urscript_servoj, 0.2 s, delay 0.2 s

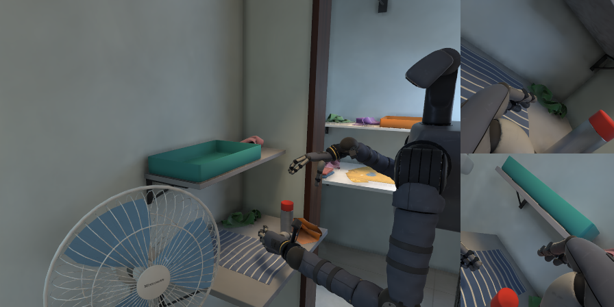R joints 22 54 -20 136 51 -54 19, 477 -148 1047, 37 29 -88, 70 54 47, 96, tips 15 -12 123, 21 106 124, 4 106 125, -13 107 122, -28 104 102. L joints -1 13 -19 98 80 -23 14, 511 15 870, 18 -97 -16, -98 -18 -3, 96, tips 15 12 123, 21 -106 124, 4 -106 125, -13 -107 122, -28 -104 102. Torso joints 713. Base. Camera 50 1109 1419, 52 -83 -21, -85 -53 0
servoj([0.3842, 0.9447, -0.3560, 2.3717, 0.8844, -0.9484, 0.3235]) # right
rq_move(0) # right
set_thumb([0.015, -0.012, 0.123]) # right
set_index([0.021, 0.106, 0.124]) # right
set_middle([0.004, 0.106, 0.125]) # right
set_ring([-0.013, 0.107, 0.122]) # right
set_little([-0.028, 0.104, 0.102]) # right
servoj([-0.0259, 0.2219, -0.3346, 1.7133, 1.3932, -0.4050, 0.2472]) # left
rq_move(0) # left
set_thumb([0.015, 0.012, 0.123]) # left
set_index([0.021, -0.106, 0.124]) # left
set_middle([0.004, -0.106, 0.125]) # left
set_ring([-0.013, -0.107, 0.122]) # left
set_little([-0.028, -0.104, 0.102]) # left
set_torso([0.713])
set_base([0.000, 0.000, 0.0000])

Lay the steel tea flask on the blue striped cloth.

servoj([0.4722, 1.0001, -0.3770, 2.3152, 1.0047, -1.0687, 0.3055]) # right
servoj([0.0286, 0.0223, -0.3894, 1.4793, 1.7796, -0.3601, -0.1947]) # left
set_thumb([0.015, 0.010, 0.124]) # left
set_index([0.021, -0.103, 0.125]) # left
set_middle([0.004, -0.103, 0.125]) # left
set_ring([-0.013, -0.103, 0.122]) # left
set_little([-0.028, -0.102, 0.103]) # left
set_base([0.000, 0.000, -0.0004])
